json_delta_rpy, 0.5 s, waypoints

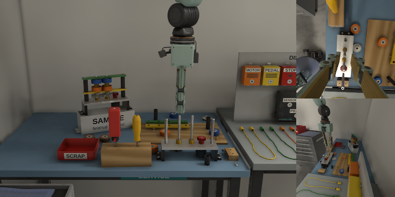R 707 171 191, 1 0 -100, 83 -56 1, 34. Camera -236 840 563, 84 -47 -29, -49 -87 0

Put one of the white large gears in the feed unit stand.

{"arm": {"position": {"x": 13.8, "y": -7.3, "z": 6.1}, "rotation": {"roll": 0.2, "pitch": 0.7, "yaw": -20.3}, "grip": 0.24}}
